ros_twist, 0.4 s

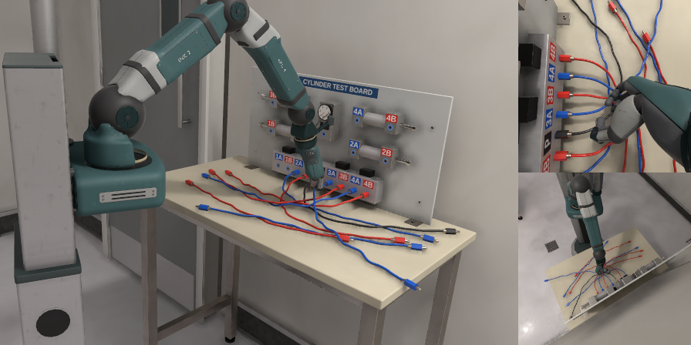R 656 143 936, 41 61 -68, -9 -71 -69, 17, tips 17 25 106, 17 69 108, 7 44 75. Base. Camera -113 -1030 1396, 42 85 -31, 90 -43 5

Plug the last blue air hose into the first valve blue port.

twist: {linear: {x: -0.002, y: 0.001, z: 0.006}, angular: {x: 0.00, y: 0.00, z: 0.00}}
gripper: {position: 0.017}
thumb: {thumb_x: 0.000, thumb_y: 0.000, thumb_z: 0.000}
index: {index_x: 0.000, index_y: 0.000, index_z: 0.000}
middle: {middle_x: 0.000, middle_y: 0.000, middle_z: 0.000}
cmd_vel: {linear: {x: 0.000, y: 0.000}, angular: {z: 0.000}}
